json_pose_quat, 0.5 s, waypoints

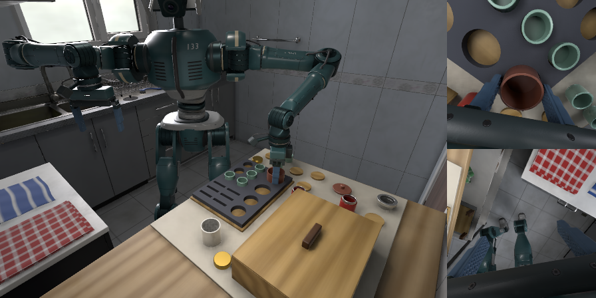R 367 -200 245, 0 0 -100, -1 -100 0, 110. L 335 350 49, 0 1 -100, -98 17 0, 64. Base. Camera 1031 210 534, -87 -5 -48, -4 100 -3
{"right": {"position": [0.367, -0.200, 0.245], "rotation": [0.001, 1.000, -0.004, 0.001], "gripper": 0.110}, "left": {"position": [0.335, 0.350, 0.049], "rotation": [0.000, -0.643, 0.766, 0.003], "gripper": 0.064}, "base": [0.000, 0.000, 0.000]}

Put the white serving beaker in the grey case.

{"right": {"rotation": [0.000, 1.000, 0.000, 0.001]}, "left": {"position": [0.359, 0.329, 0.107], "rotation": [0.000, -0.641, 0.767, -0.002]}}
